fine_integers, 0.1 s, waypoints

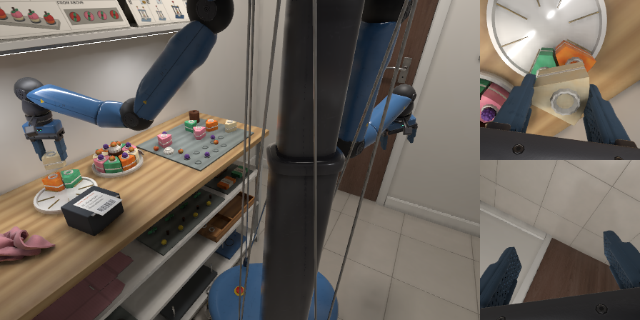R 281 -494 94, 21 -29 -93, 3 96 -29, 94. L 152 767 137, 1 4 -100, -5 100 4, 54. Base. Camera -695 181 603, 86 -4 -51, -5 -100 0
28096,-49429,9448,-43,28909,-4335,9400,15215,76720,13697,-790,31259,556,5425,0,0,0

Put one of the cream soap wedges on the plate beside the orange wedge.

28085,-49438,9505,-41,28913,-4343,9400,9908,79840,11254,-2604,31268,-2,4434,-26,-39,-2
